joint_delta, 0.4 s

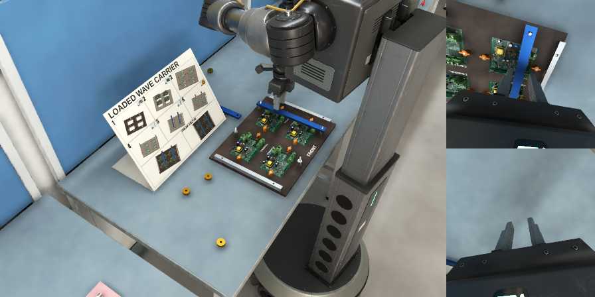R joints 78 37 -114 107 -62 -18 13, 433 -265 82, 0 0 -100, -58 -81 0, 30. L joints 75 -13 -120 111 -69 -23 43, 268 -17 80, 0 0 -100, 17 -99 0, 32. Torso joints 919. Base. Camera -382 947 1049, 48 -49 -73, -72 -69 -1

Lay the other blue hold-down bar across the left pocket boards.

R500501500499501500498500 L506500506507495506507500 B500500500
